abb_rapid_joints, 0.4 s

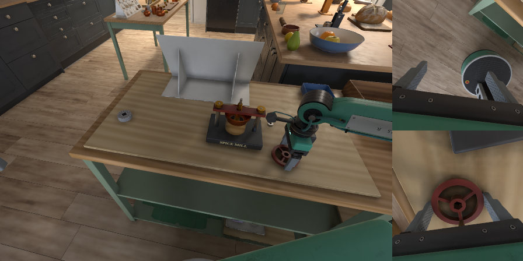R joints 90 81 -100 126 -96 82 -21, 425 -394 26, 0 0 -100, 92 -40 0, 91. L joints 98 81 -80 121 100 -104 42, 435 419 191, 0 0 -100, 0 -100 0, 110. Torso joints 534. Base. Camera 131 -16 526, 68 -15 -72, -21 -98 0
T_ROB_R: MoveAbsJ [90.0,80.9,-100.3,126.3,-96.5,81.6,-20.6], vmax, fine, tool0;
T_ROB_R: g_MoveTo 91.4;
T_ROB_L: MoveAbsJ [97.7,80.8,-80.5,121.1,100.0,-103.9,41.6], vmax, fine, tool0;
T_ROB_L: g_MoveTo 110.0;
Set_torso [534.0];
Set_base [0.0,0.0,0.0];

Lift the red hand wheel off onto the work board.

T_ROB_R: MoveAbsJ [90.0,80.9,-100.2,126.4,-96.4,81.8,-20.5], vmax, fine, tool0;
T_ROB_R: g_MoveTo 106.3;
Set_base [0.0,0.1,0.0];
